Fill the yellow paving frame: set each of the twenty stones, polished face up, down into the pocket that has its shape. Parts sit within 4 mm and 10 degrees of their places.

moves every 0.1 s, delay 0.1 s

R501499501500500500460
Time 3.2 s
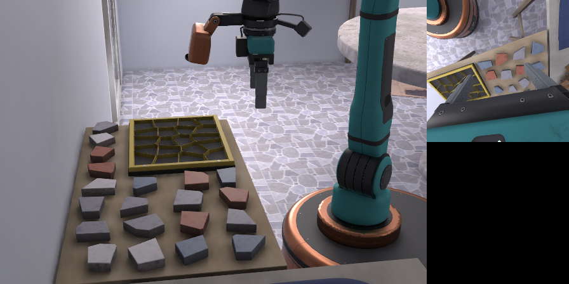C525 R521601515500600500502500400110

R500500500500501500460
R499502499500503500460
R494509495500510500480
R487518490500519500500
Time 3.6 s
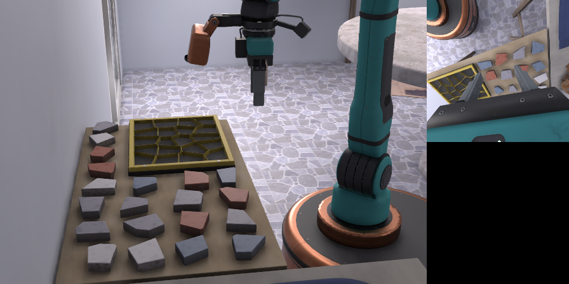C525 R521602515500600500501500400069

R479529483500529500500
R474537478500537500500
R471541475500542500500
R469543474500544500500
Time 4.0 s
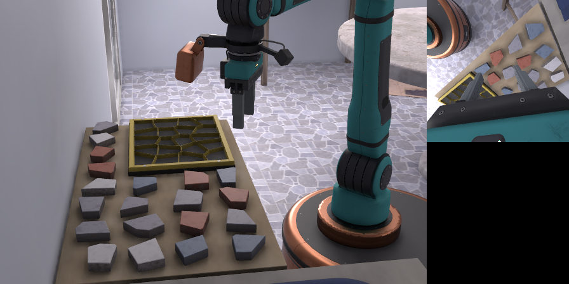C525 R512613508500600500461500408067

R469544473500545501500
R469544473500545501500
R469544473500544501500
R469544474500544500500
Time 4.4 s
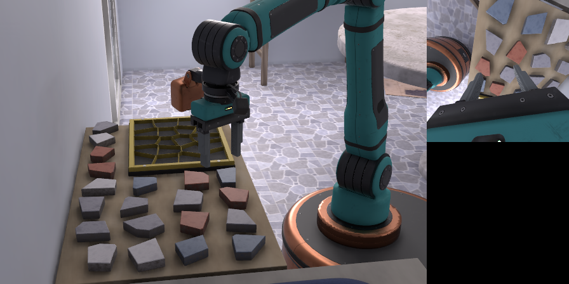C525 R501630497500600500417500444067

R471541476500540500500
R475537480499535500500
R482529486499526501500
R490522492500516501500
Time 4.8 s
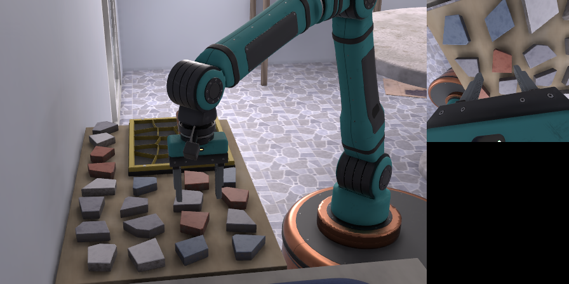C525 R490646488501600500400501491067

R496515496500507500500
R500510499500502500500
R501506501
R501502501
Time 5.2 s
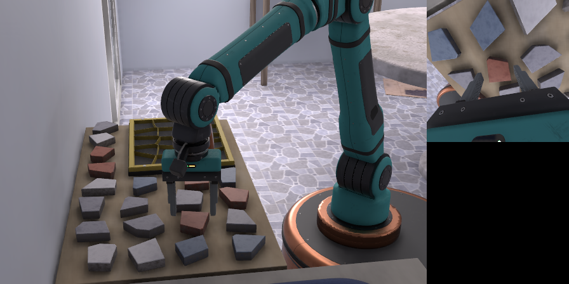C525 R488652486500600500400500501067

hold
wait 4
R501497501
R502497502
hold
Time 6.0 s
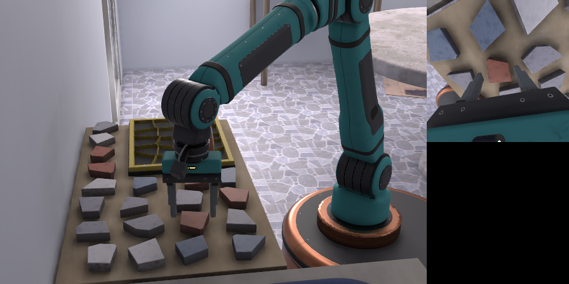C525 R488653486500600500400500501067

hold
hold
R501503500
R501509501
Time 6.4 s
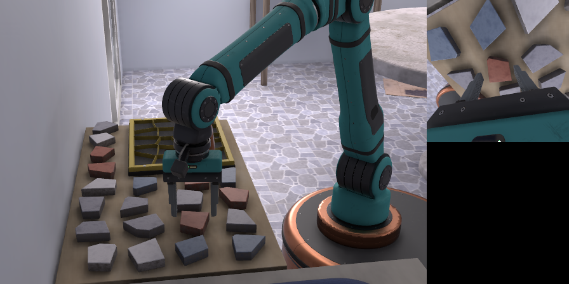C525 R488652486500600500400500501067

R501512501
R500510501
R501506501
R501503501
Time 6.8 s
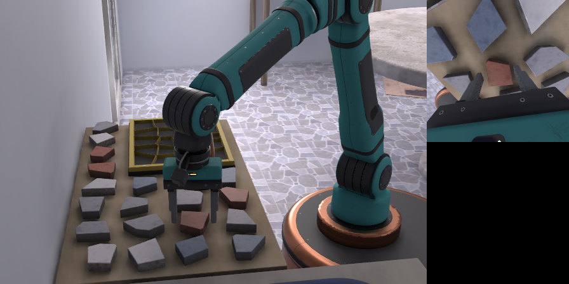C525 R488657486500600500400500501067

R501500501
hold
R501498501500500500482
hold
hold
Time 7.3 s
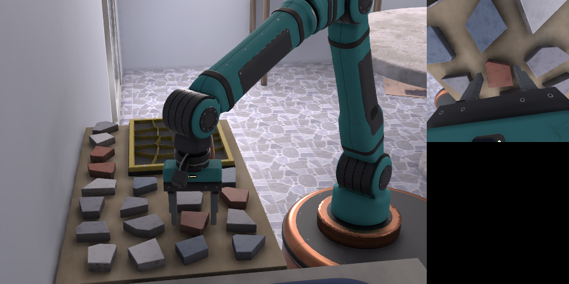C525 R488657486500600500400500501067

hold
hold
R500498500500500500496
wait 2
R501499501
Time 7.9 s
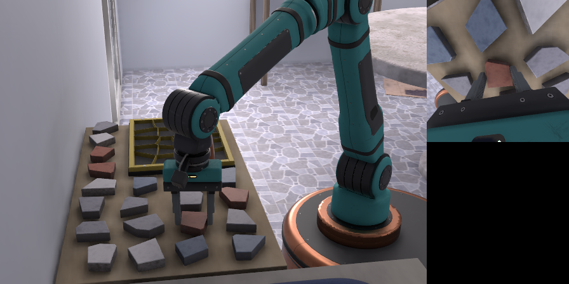C525 R488657486500600500400500501053

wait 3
R501490501
R501481502
R500471504500499500500
R498468509500496500500
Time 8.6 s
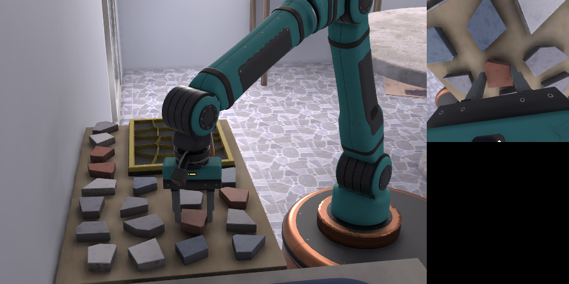C525 R488655486500600500400500501053

R494472522499489500500
R490479537499481500500
R485487553500473500500
R481493564500467501500
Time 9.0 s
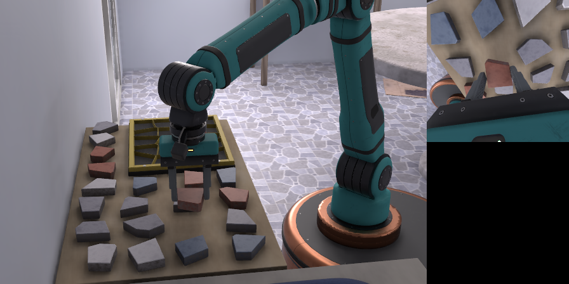C525 R486645493501600500401500488053

R479497570500464501500
R478498572500463501500
R478498572501463501500
R478498572501463501500
